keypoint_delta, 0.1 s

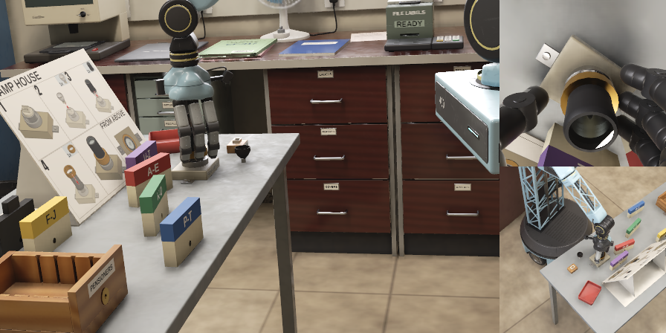R -160 475 1730, 0 100 0, 31 0 -95, 70, tips 0 -47 176, 30 44 178, 0 46 178, -30 45 178. Camera 1337, -2 29 96, 100 8 0

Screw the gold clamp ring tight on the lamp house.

R500501499469499479528500523t500500500i500500500m500500500r500500500
